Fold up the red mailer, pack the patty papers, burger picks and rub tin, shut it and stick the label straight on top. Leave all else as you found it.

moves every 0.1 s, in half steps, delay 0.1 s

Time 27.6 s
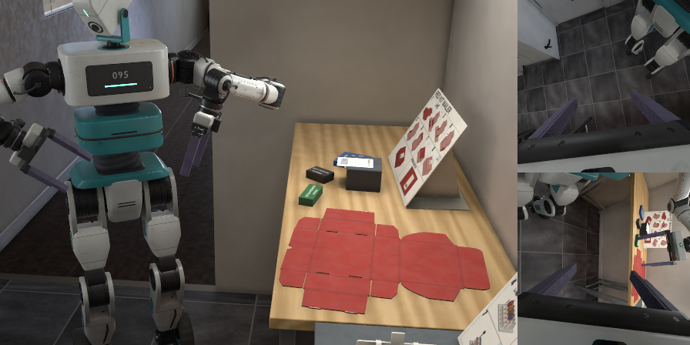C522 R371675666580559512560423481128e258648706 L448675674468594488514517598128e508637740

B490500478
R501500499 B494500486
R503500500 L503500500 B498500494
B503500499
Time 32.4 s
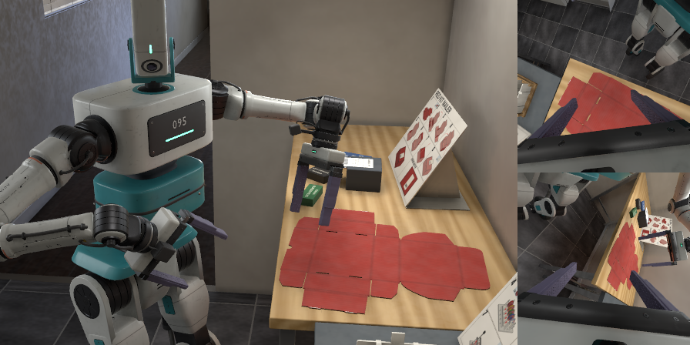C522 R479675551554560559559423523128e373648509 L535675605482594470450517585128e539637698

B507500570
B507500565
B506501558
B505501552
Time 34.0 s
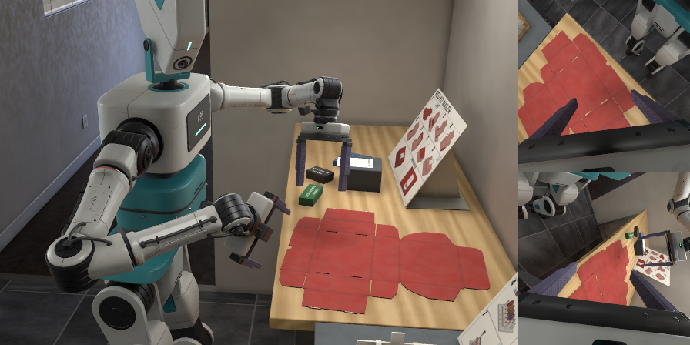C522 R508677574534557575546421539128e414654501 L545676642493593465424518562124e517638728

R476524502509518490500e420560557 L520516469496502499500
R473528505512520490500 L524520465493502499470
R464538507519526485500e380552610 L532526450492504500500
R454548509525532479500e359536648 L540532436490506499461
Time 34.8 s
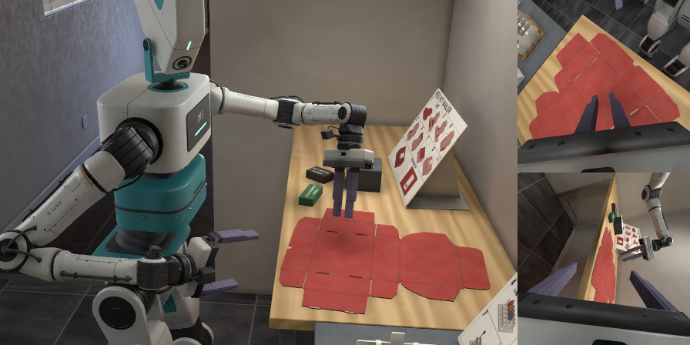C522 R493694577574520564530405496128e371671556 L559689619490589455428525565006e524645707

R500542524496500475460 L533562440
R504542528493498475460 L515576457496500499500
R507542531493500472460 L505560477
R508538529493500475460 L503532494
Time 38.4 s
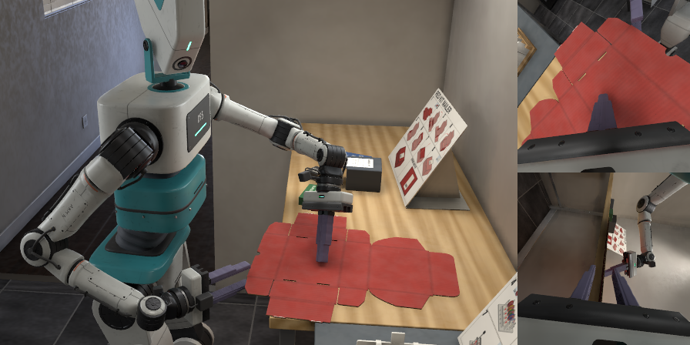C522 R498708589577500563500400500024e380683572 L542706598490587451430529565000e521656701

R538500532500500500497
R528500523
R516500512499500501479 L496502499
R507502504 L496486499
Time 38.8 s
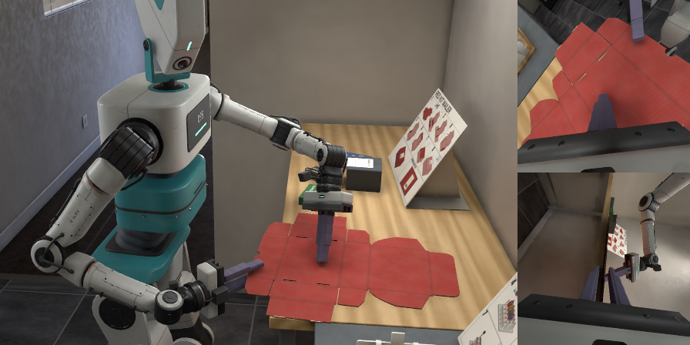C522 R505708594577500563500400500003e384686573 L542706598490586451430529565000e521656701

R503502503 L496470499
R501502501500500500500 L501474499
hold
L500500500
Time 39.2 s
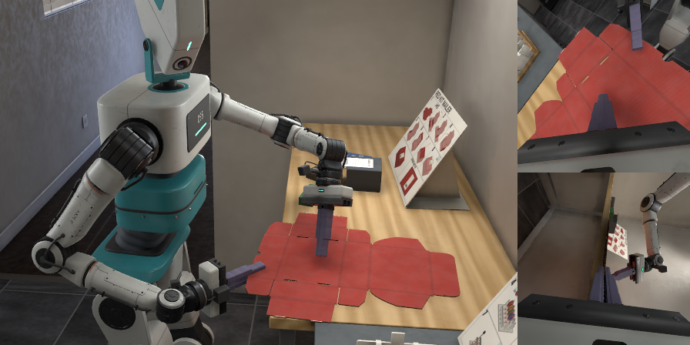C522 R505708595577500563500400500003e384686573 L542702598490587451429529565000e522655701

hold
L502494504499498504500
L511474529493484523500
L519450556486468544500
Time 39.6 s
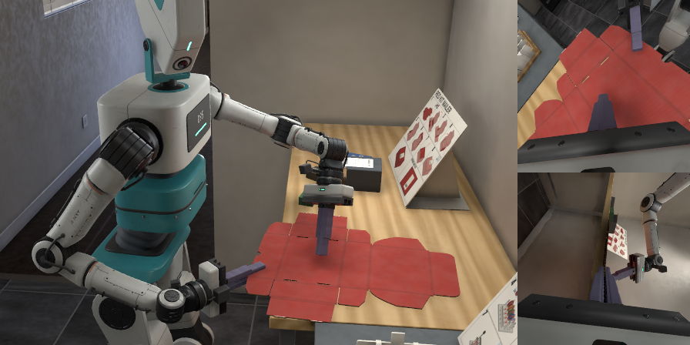C522 R505708595577500563500400500003e384686573 L542699600486584448424525561000e522655703

L523440570486462557500
R500498500500500500500 L523438570489464560510
R497484497500500494500 L519438569491466563509
R494466495498500485500 L514438570493470564523
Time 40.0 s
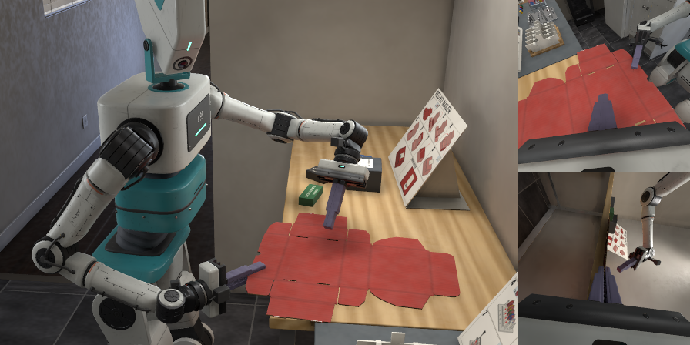C522 R505707594577499563498400501003e384686573 L547685616468569435407490535009e519654714

R488458492496500478500 L512440573494474565500e496484529
R481458491496500475500 L510442575499476567531
R471462490497502470500 L508442575503480568500
R464470492496502469500 L506442573505484569516
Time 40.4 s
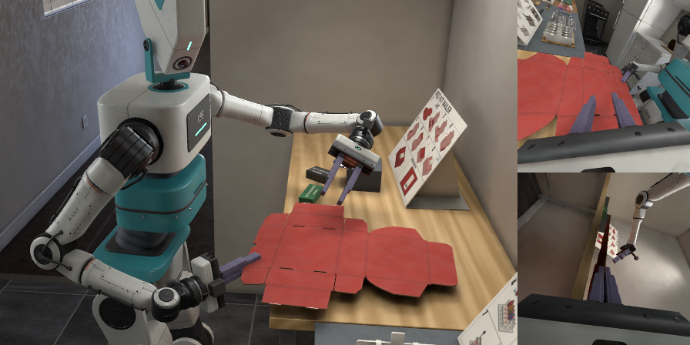C522 R500698592576487563480402504003e382684576 L549672632451547426419445518039e518651719

R461480492494500468500 L506442573505486569500
R460490493494500465500 L506446568506490565500
R461498492496500463500 L503468541505496539500
R464502492494500465500 L501490511
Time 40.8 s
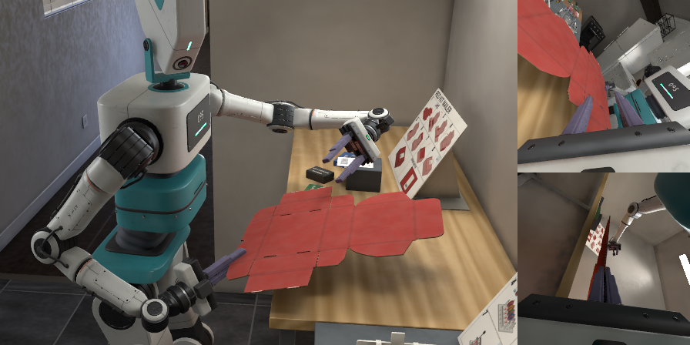C522 R492696591571472564457410509003e383684579 L551662646442526423449415510054e519649720

R470504497494500465500 L499500499501502501500
R475506504494502468500
R486504503496502480500
R496502502
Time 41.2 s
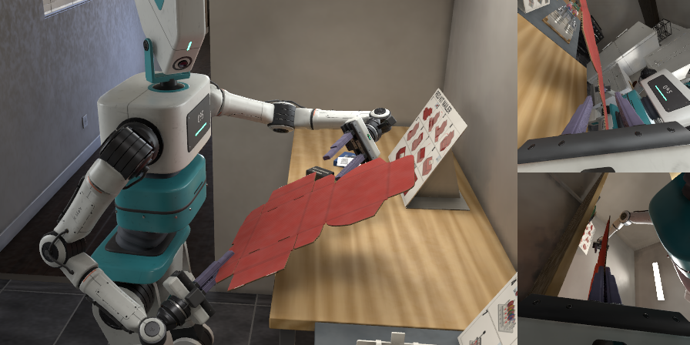C522 R486697591565459565439422512003e387687580 L551661646441526424449414510054e519649719

R500500500499498499500
hold
L498502493
L486506462
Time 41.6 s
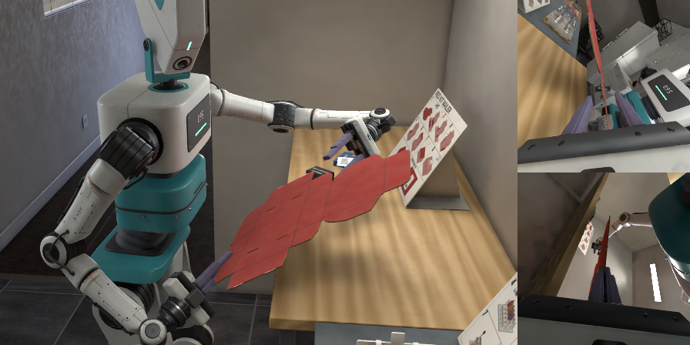C522 R486697591564460565438422513003e387687580 L551662645441526424449415510054e519649719

L470510429
R500500500 L464510415
L464510412500500500485
L465512411
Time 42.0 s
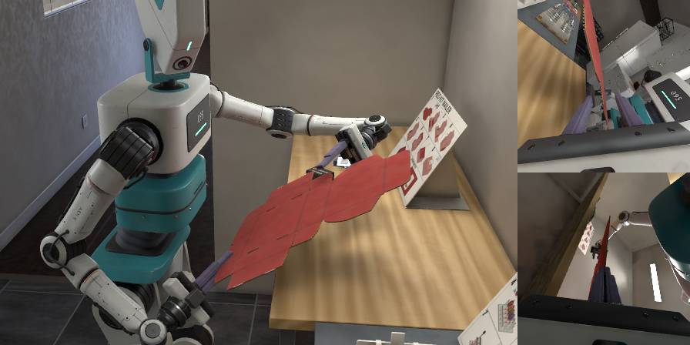C522 R486697591564460565439422513003e387687580 L543664628441526424449415510054e518654716

L467510418500498500473
L476506443e501508487
L487504469
hold
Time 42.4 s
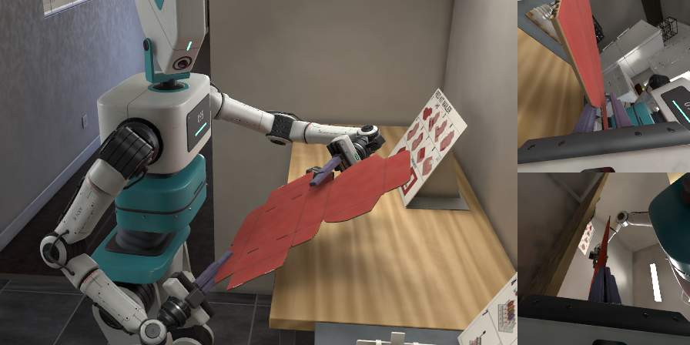C522 R486697591564460565439422513003e387687580 L538665615441526424449414510027e518656712

L500500497
hold
L500500500500500500472
hold
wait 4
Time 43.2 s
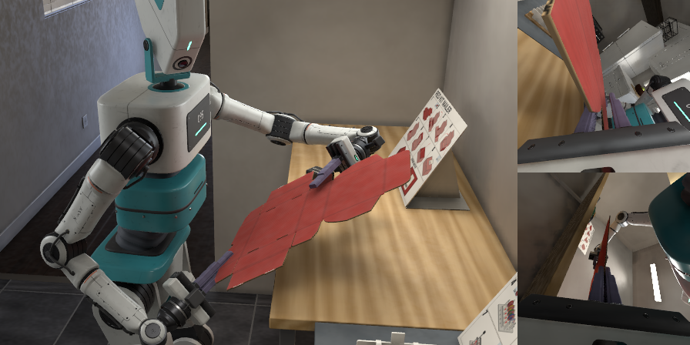C522 R486697591564460565439422513003e387687580 L538665615441526423449414510017e518656712

hold
R500500500501500499500
hold
hold
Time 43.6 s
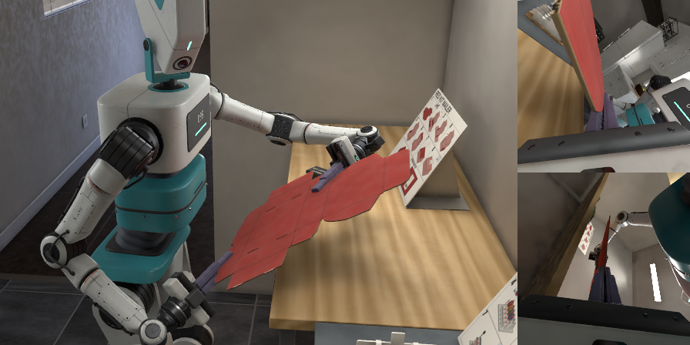C522 R486697591564460565438422512003e387687580 L538666615441526424449415510002e518656712

R501494501505500521500 L503496503497500489500
R504490501509500543500 L507494501495500479500
R510490501511500550500 L511496499495502476500
R520494499512500552500 L520498499495500476500
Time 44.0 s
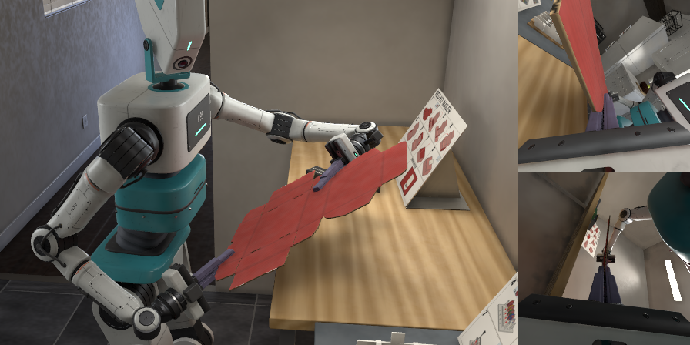C522 R488695591573474564460409508003e379681580 L540665615445531423439422512002e519655713

R535498500511500553500 L531504499495500476500
R548502498510500555500 L542506498495500476500
R554502498511500556500 L547508497495500476500
R557504497510498555500 L548510495493500475500
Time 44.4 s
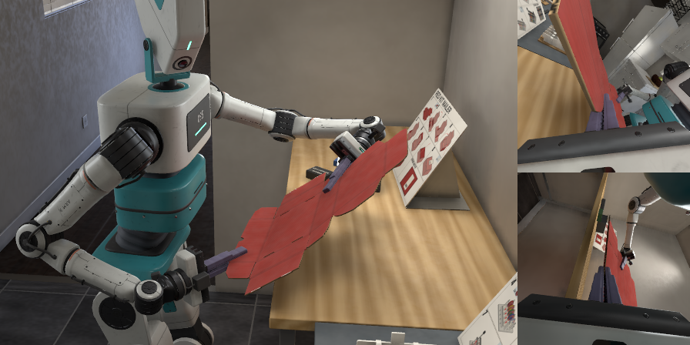C522 R497695591578499562499400500003e375678571 L548666615450538422427434515002e521653710

R557502497510498555500 L547510497495500473500
R557502497509498552500 L547510497496500475500
R558502496509498552500e577540410 L547510497496500475500
R561502496511498553500e600550429 L545510495495498473500
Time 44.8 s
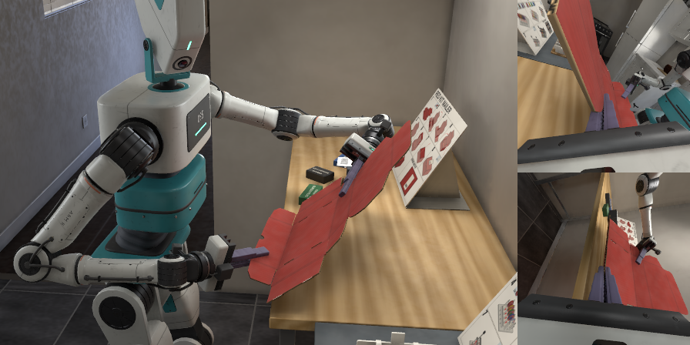C522 R510695590574524563537407492003e385683550 L558668614457543420416448517002e523650706

R545498495511498553500e605538433 L527506497495498473500
R524490498511498553500e598524438 L507498498495500473500
R514488499511498553500 L494494500495500473500
R511490499511498553500 L492494500496500475500
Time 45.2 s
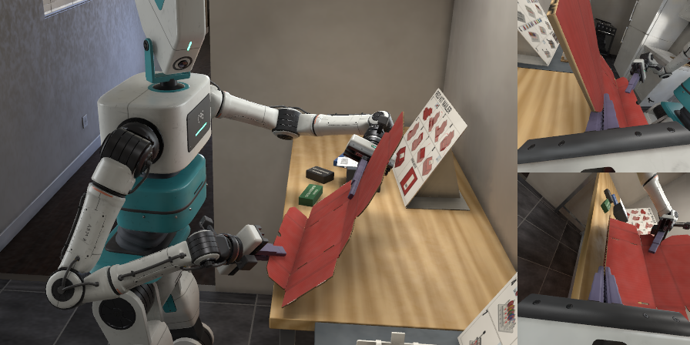C522 R517693589560546566570430486003e407690537 L561668614466547418408466519002e522651709

R513492498511498553500 L492494500496500475500
R513492498511500553500 L489492501495500473500
R513492498511500553500 L490492502496500475500
R515494498511500553500 L490494502495500476500
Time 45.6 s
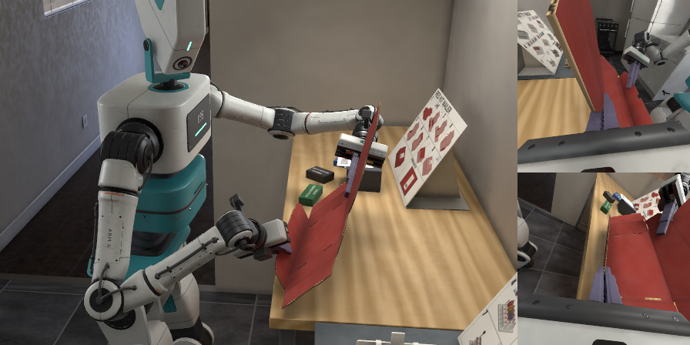C522 R520691588539560570591463481003e431688527 L559667615475549417403484520002e519653716

R517496496510500555500 L490494502495500476500e484502532
R515496498511500550500 L493494502495500476500
R509500505506500529500 L506508505496500483500
R503504514 L522526512
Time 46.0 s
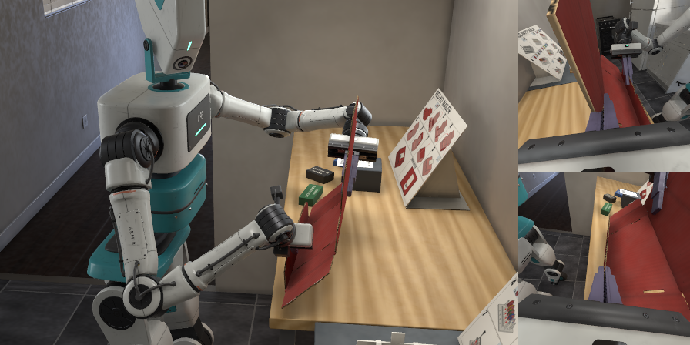C522 R524690588517564575598497480003e448684525 L558667615482550415402499520002e516654721

R501506525498500496500 L535546518
R502510534498498490500 L542562525
R502512534499498489500 L541576526
R501514531500498492500 L535582524
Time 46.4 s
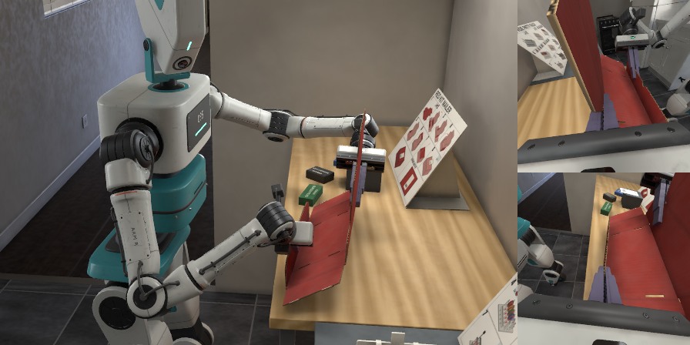C522 R524693594521565573598490480003e447686528 L566679620482549415402499520002e516657718

R500516521500498492500 L525584514
R499518513500498492500 L516582509
R497518506500500492500 L509572502
R497518503 L504560501
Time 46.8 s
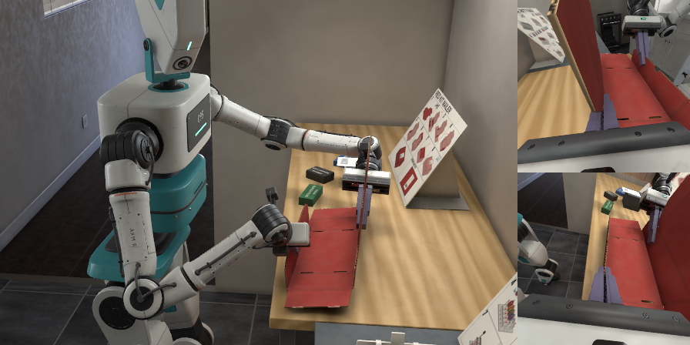C522 R524697598525564573597484480003e443688530 L570697623482549415402499520002e514662714

R500512500500500497500 L501536499
hold
hold
R500508500499500501527
hold
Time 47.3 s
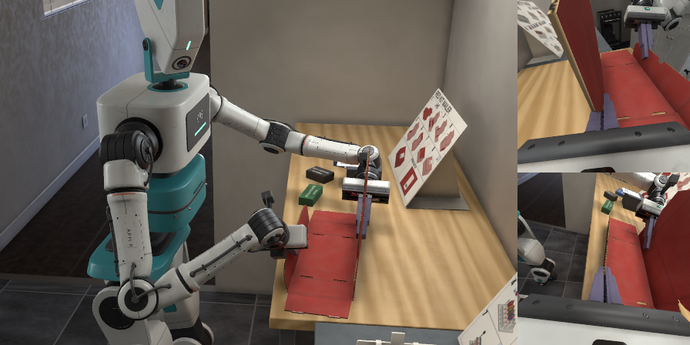C522 R524697598527563573596482480003e441689530 L570700623482550415402500520002e514663713

hold
hold
hold
hold
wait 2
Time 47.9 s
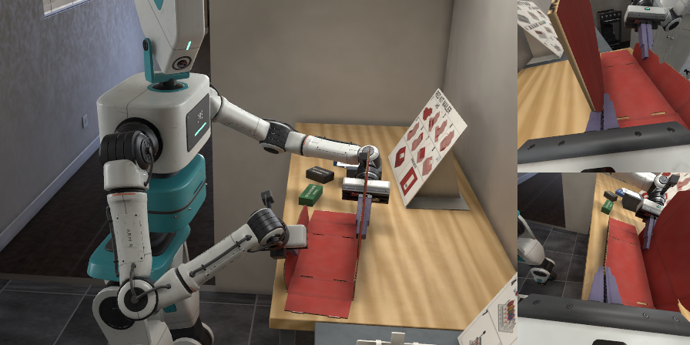C522 R524698598527563573596482480022e441689530 L570700623482550415402500520002e514663713

R500502494499500499526
R490510461487502485500e463496488
R477520422473506473500
R469516404474506479500
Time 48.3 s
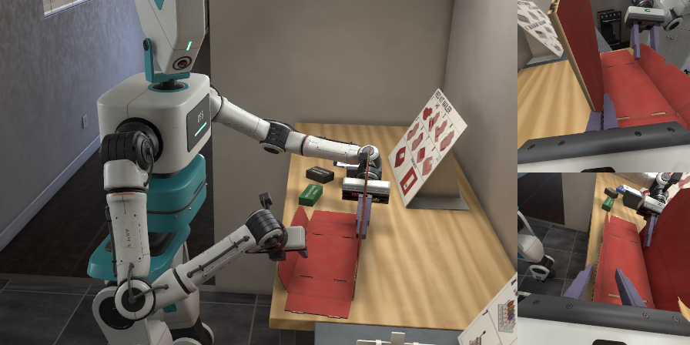C522 R522700592532566568594474481056e432688527 L570700623482550415402499520002e514663713

R469508398480504492500
R470504399485504502500
R464502402485506505500
R442502436487506505500e434474486
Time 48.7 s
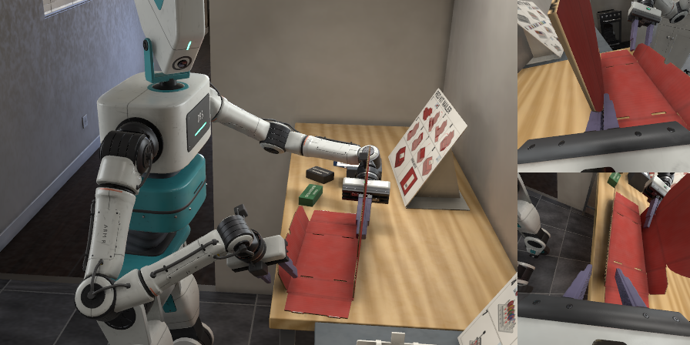C522 R515702570539574556592465482056e419679518 L570700623482550415402499520002e514663713

R421502482489504503500
R445502539489502503500
R492502577492502503500
R539502558492504503500
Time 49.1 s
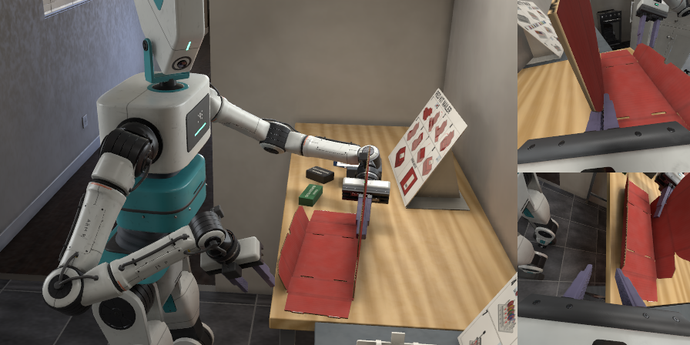C522 R503702570539579548592465482056e412679519 L570700623483550415402500520002e514663713

R569500517492504503500
R572498507496502502500
R562494518
R544494538
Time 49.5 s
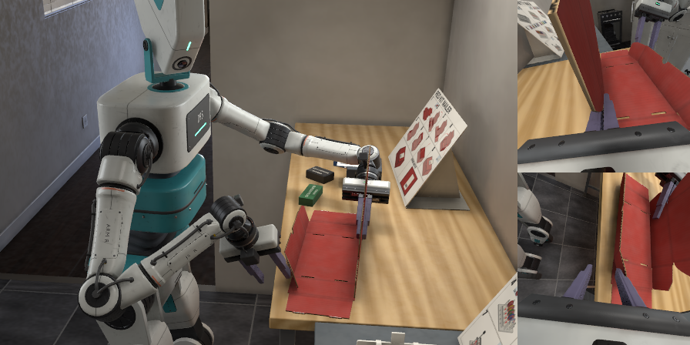C522 R516702576539582543592466481056e431682519 L570700623483550415402500519002e514664713

R533496552500500500500
R523498564
R517500567500500500460
R509498546501500499460
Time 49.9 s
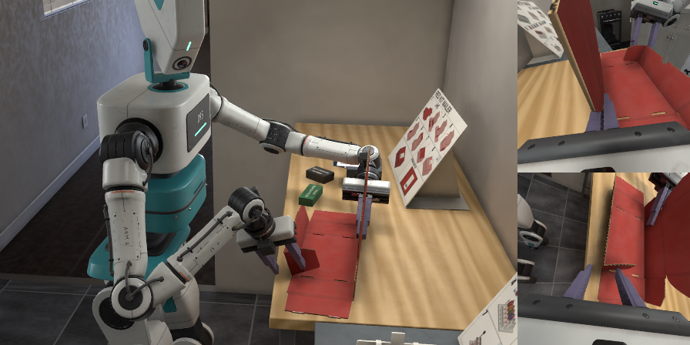C522 R522701587539582543592466481056e443686527 L570700623482550415402500520002e514663713

R504500517501500499460
hold
hold
R501500499499500501463
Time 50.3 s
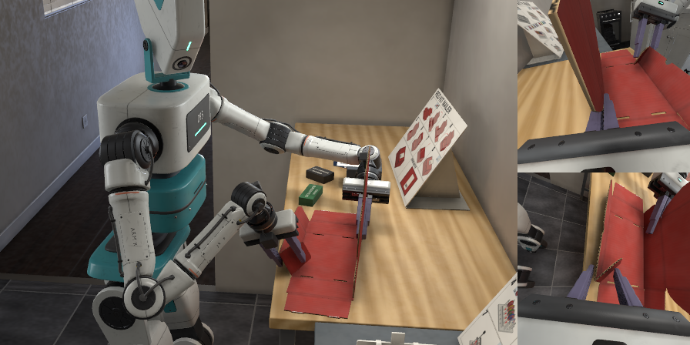C522 R523700592539581543592465481026e444687528 L570700623482550415402500520002e514663713

R501500499
R500500500500498500500
R500502500500498500523
hold
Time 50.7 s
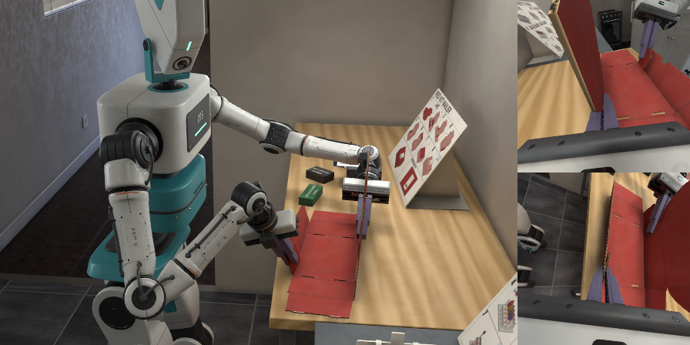C522 R523700591539581543592466481007e444687528 L570700623483550415402500519002e514664713

hold
hold
hold
hold
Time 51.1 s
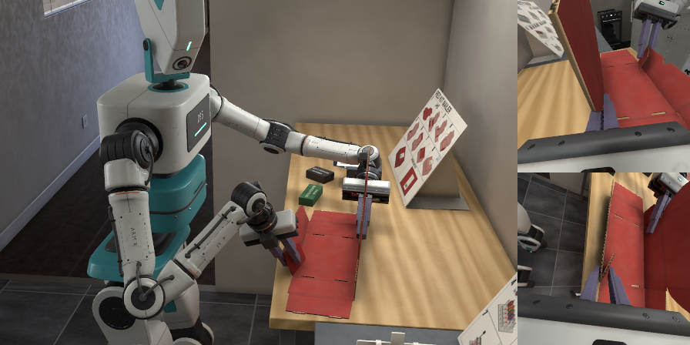C522 R523700591539581543592466481030e444687528 L570700623483550415402500520002e514663713

R499496499500500500513
R485468484
R473438467
R478450474
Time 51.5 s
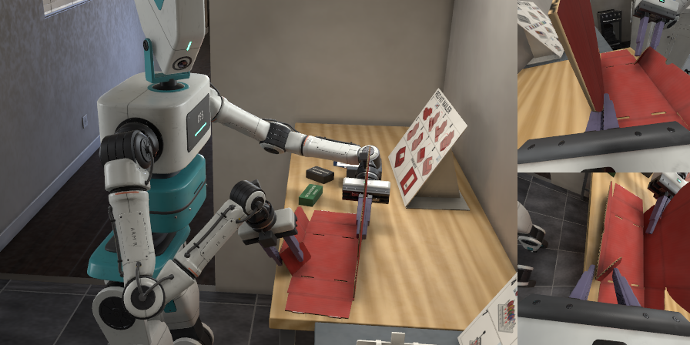C522 R521696589539581543592465481043e445685525 L570700623483550415402500520002e514663713

R491482489
hold
hold
hold
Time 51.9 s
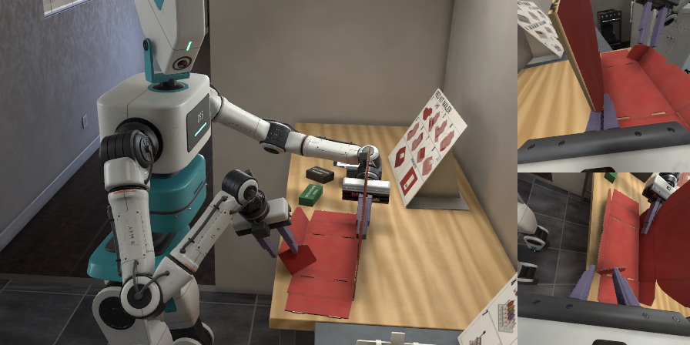C522 R519691586539581543592466481043e445684524 L570700623483550415402500520002e514663713

hold
hold
R503502503
hold
hold
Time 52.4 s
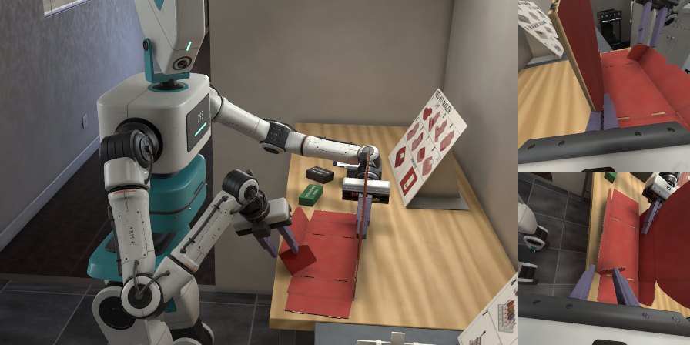C522 R519691587539581543592465481043e445684524 L570700623483550415402500520002e514663713

R501500499
hold
R506490487502500504507
R518466462503500511500e533470476
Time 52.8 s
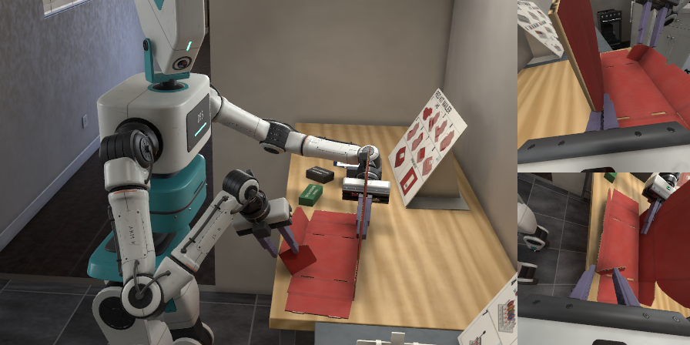C522 R519690586538581544592467481043e446683523 L570700623483550415402500520002e514663713

R536454440505498518500e552444455
R558464434508498524500e560430452
R574480434510500525500e561430463
R579494437508500521500e553442478
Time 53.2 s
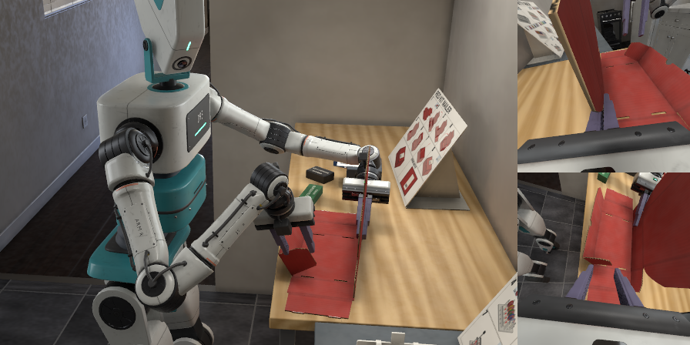C522 R531683572524584548597484481050e459669514 L570700623483550415402500520002e514663713

R578514436506500514500e544464497
R574536440506500505500e531486507
R571552449
R572558457501502499500
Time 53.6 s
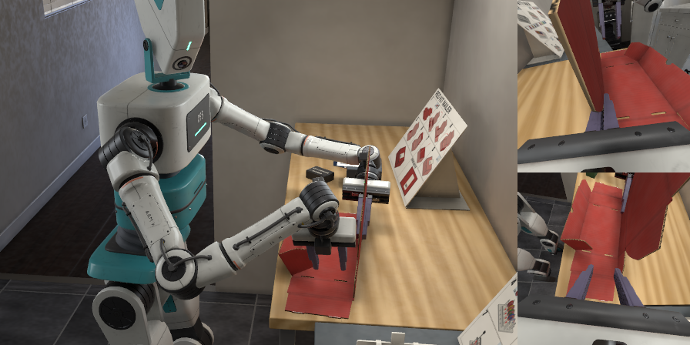C522 R547689559518583553598491481050e467664515 L570700623483550415402500520002e514664713

R562560489500502500500
R543560539494502500500
R509548565490502496500
R465528550491502489500
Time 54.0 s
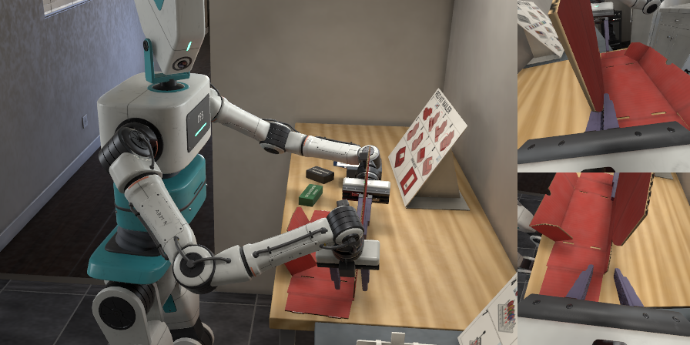C522 R555700564518584551598491481050e472667521 L570700623483550415402500520002e514664713

R442512534492502482500
R444504538491500483500
R461504548487500485500e463528504
R483502557484502485500
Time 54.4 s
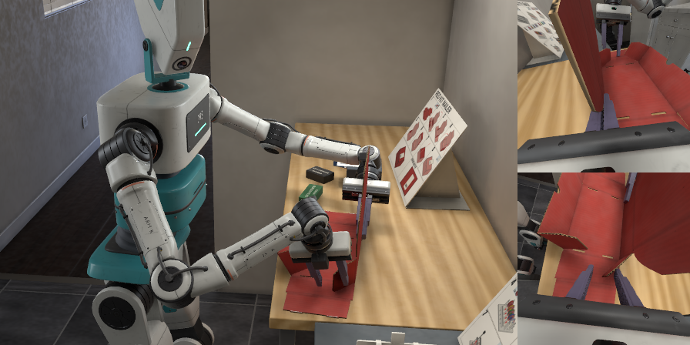C522 R545701572530585543595477481050e460673519 L570700623482550415402500521002e514663712

R501502561484502485500
R521500557485502487500
R535498548488502486500
R545496533494502486500
